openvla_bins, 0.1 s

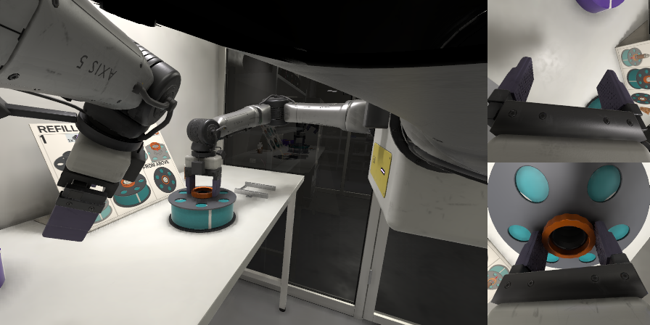R -120 81 685, -4 98 19, 97 9 -22, 69. L -215 48 297, -56 78 26, -36 -52 78, 94. Base. Camera 304, 4 -98 -19

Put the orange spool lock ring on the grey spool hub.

128 128 128 128 128 128 227 128 128 128 128 128 128 255 128 128 128
